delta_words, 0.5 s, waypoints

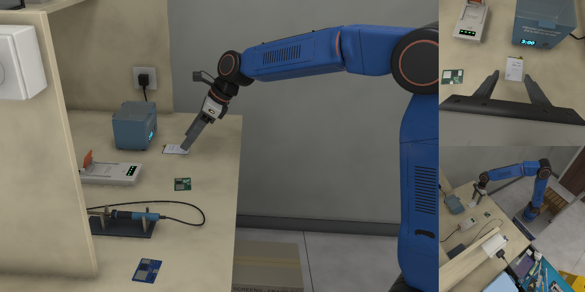R -93 545 1037, -54 84 6, 9 -1 100, 72. Camera 588, 0 48 88, 100 -1 0

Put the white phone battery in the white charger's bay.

R left 12 down 28 away 10 ccw 1
